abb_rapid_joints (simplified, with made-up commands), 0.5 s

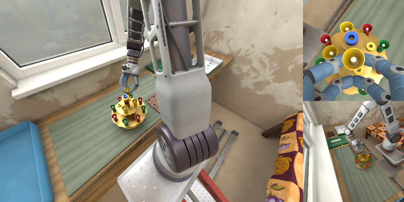R joints 22 28 113 22 69 -66, 665 -63 211, -29 50 -82, 87 50 0, 18, tips 19 -16 145, 18 17 145, -18 4 141, -18 -5 141. Torso joints 430. Base. Head -43 49. Camera 260 137 617, 48 -45 -76, -68 -73 0
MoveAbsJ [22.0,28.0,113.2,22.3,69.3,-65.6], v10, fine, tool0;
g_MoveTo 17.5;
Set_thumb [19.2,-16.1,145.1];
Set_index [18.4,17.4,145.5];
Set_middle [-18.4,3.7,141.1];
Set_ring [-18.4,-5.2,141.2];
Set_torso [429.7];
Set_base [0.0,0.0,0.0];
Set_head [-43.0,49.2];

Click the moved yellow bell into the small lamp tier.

MoveAbsJ [21.6,32.0,111.6,22.9,67.0,-66.4], v80, fine, tool0;
g_MoveTo 3.0;
Set_thumb [18.9,21.8,121.1];
Set_index [18.4,-34.6,104.5];
Set_middle [-18.4,-34.3,108.9];
Set_ring [-18.4,32.8,110.0];
Set_base [0.0,0.1,0.0];
